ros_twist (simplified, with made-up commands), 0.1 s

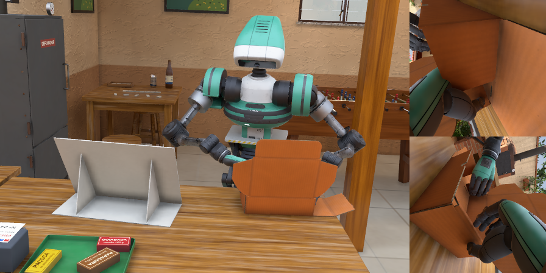R 549 54 854, 50 36 -79, -26 93 26, 30, tips 15 25 124, 21 71 125, 4 70 125, -13 65 122, -27 67 109. L 529 286 806, 78 19 -59, -16 98 10, 0, tips 16 -42 121, 18 -55 124, 5 -52 123, -13 -53 122, -28 -55 109. Base. Camera 2090 283 1461, -93 -24 -26, -26 96 4

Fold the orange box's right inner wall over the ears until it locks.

right_twist: {linear: {x: 0.000, y: 0.000, z: 0.000}, angular: {x: 0.00, y: 0.00, z: 0.00}}
right_gripper: {position: 0.028}
right_thumb: {thumb_x: 0.000, thumb_y: -0.011, thumb_z: 0.000}
right_index: {index_x: -0.001, index_y: 0.001, index_z: 0.009}
right_middle: {middle_x: 0.000, middle_y: 0.009, middle_z: 0.000}
right_ring: {ring_x: 0.000, ring_y: 0.000, ring_z: 0.000}
right_little: {little_x: 0.000, little_y: 0.000, little_z: 0.000}
left_twist: {linear: {x: 0.000, y: 0.000, z: 0.000}, angular: {x: 0.00, y: 0.00, z: 0.00}}
left_gripper: {position: 0.000}
left_thumb: {thumb_x: 0.000, thumb_y: 0.000, thumb_z: 0.000}
left_index: {index_x: 0.000, index_y: 0.000, index_z: 0.000}
left_middle: {middle_x: 0.000, middle_y: 0.000, middle_z: 0.000}
left_ring: {ring_x: 0.000, ring_y: 0.000, ring_z: 0.000}
left_little: {little_x: 0.000, little_y: 0.000, little_z: 0.000}
cmd_vel: {linear: {x: 0.000, y: 0.000}, angular: {z: 0.00}}
